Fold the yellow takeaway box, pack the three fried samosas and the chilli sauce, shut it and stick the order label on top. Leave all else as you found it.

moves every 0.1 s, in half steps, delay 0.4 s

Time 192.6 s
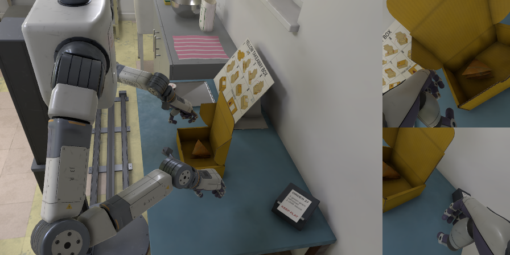C542 R527710400512599507588486546028t515525624i521568625m504569625r487569621l473571609e441657327 L506720500500600500401500484030t516484607i516422608m506456574r490460566l478461560e412676542

L484496615500494500500
L485496614500492500500e478424564
L485496614500492500500
L484496615502492501500
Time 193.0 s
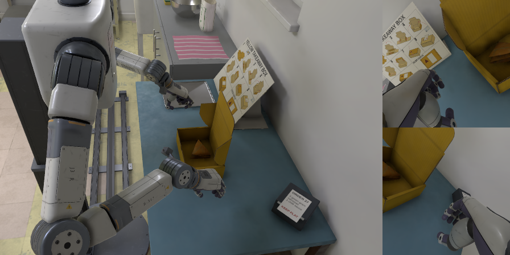C542 R527710400512599507588486546028t515525624i521568625m504569625r487569621l473571609e441657327 L502719524500600500402500481030t516484607i516422608m506456574r490460566l478461560e404663558

L484496615502492501500
L483496612500492500500
L482496614500494500500
L484496615500494500500
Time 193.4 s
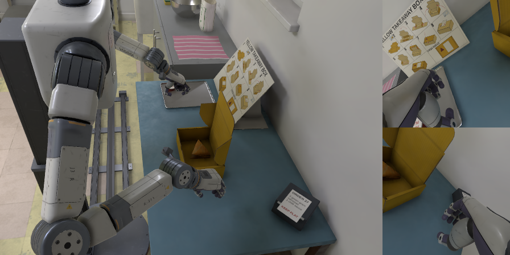C542 R527710400512599507588486546028t515525624i521568625m504569625r487569621l473571609e441658327 L499719548500600500403500476030t516484607i516422608m506456574r490460566l478461560e400647570

L486496616502492501500
L483496612502492501500e516436527
L490496576e514454519
L496498533501498498500e507482507
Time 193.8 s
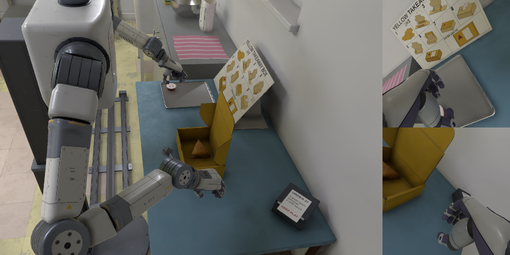C542 R527710400512599507588486546028t515525624i521568625m504569625r487569621l473571609e441658327 L495718572500600500404500472030t516484607i516422608m506456574r490460566l478461560e399631578

hold
hold
hold
hold
